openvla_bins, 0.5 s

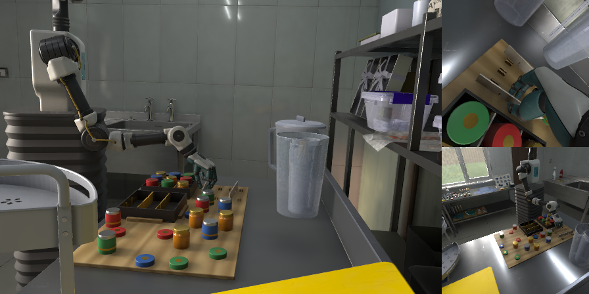R -64 151 1473, -3 98 18, 100 4 -3, 13, tips 15 33 124, 24 61 126, 6 60 125, -10 40 66, -22 39 59. Base. Camera 1253, 3 -98 -18

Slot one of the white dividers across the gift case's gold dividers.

128 128 128 128 128 128 1 129 138 126 126 119 126 127 121 127 128 128 128 128 128 128 128 128 128
